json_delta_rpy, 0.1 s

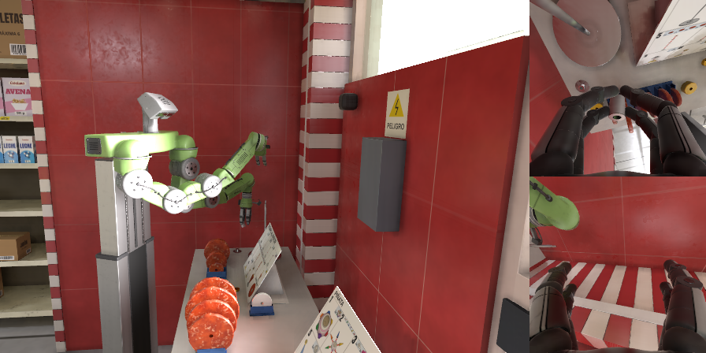R 403 479 683, -12 96 -26, -3 26 96, 126, tips 18 -74 147, 18 74 147, -18 74 147, -18 -74 147. L 275 577 239, -2 -10 -99, 13 -99 9, 1, tips 18 10 144, 18 -7 142, -18 -18 146, -18 18 146. Base. Camera 887 -1294 864, -25 95 -17, 97 26 1

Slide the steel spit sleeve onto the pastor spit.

{"left": {"position": {"x": 2.5, "y": 1.1, "z": 8.2}, "rotation": {"roll": 0.9, "pitch": -0.3, "yaw": -3.9}}}
